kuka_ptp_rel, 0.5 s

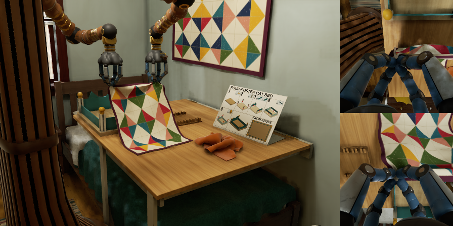R joints 22 85 -113 93 83 -68 -50, 661 -17 328, 0 0 -100, -55 84 0, 9, tips 0 -15 175, 13 -1 174, 0 14 174, -14 -1 174. L joints 41 57 -112 133 52 -98 -51, 382 41 330, 0 0 -100, 84 55 0, 5, tips 0 14 175, 10 -1 173, 0 -10 173, -6 2 170. Torso joints 671. Base. Camera -493 -1335 645, 67 69 -29, 72 -69 2

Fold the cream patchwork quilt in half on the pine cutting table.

R: PTP_REL {A1 0.01, A2 0.00, A3 0.04, A4 -0.04, A5 0.03, A6 -0.03, A7 -0.06}
R: GRIP(0.0)
L: PTP_REL {A1 -0.19, A2 -0.10, A3 0.08, A4 -0.13, A5 -0.03, A6 -0.04, A7 0.04}
L: GRIP(0.0)
